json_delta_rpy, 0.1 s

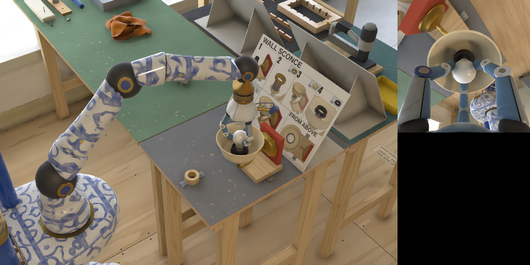R 593 -149 183, 0 0 -100, -95 -31 0, 39, tips 0 -26 146, 24 13 146, -24 15 146. Base. Camera -165 -1002 1266, 42 60 -69, 82 -58 0

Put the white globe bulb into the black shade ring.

{"arm": {"position": {"x": -0.7, "y": 0.5, "z": -0.2}, "rotation": {"roll": -0.1, "pitch": 0.1, "yaw": -12.0}, "grip": 0.17}}
